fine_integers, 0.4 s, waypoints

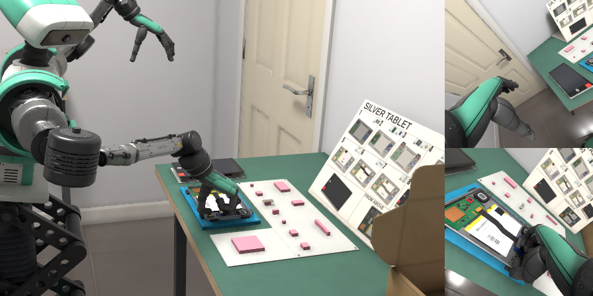R 468 -290 864, -6 0 -100, 100 4 -6, 15, tips 17 25 106, 18 66 106, 7 44 74, -10 41 66, -21 39 59. L 397 209 1167, 0 0 -100, -100 0 0, 96, tips 15 12 123, 21 -106 124, 4 -106 125, -13 -107 122, -28 -104 102. Base. Camera 83 -1512 1494, 29 90 -33, 96 -29 3
46790,-28963,86408,-21491,-22310,687,1547,1748,2454,10643,1754,6649,10588,652,4353,7448,-962,4054,6565,-2148,3915,5943,39738,20876,116703,-22207,22209,-39,9600,1506,1199,12309,2111,-10566,12423,395,-10620,12530,-1256,-10690,12154,-2816,-10437,10222,0,0,0

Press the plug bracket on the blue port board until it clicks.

46725,-29005,86452,-21285,-22135,1179,2296,1648,2354,10643,1452,7953,11400,651,4356,7461,-963,4056,6572,-2112,3922,5864,40011,20769,116646,-22218,22212,-11,9600,1504,1198,12309,2112,-10565,12424,395,-10618,12530,-1256,-10691,12154,-2816,-10436,10222,17,0,2
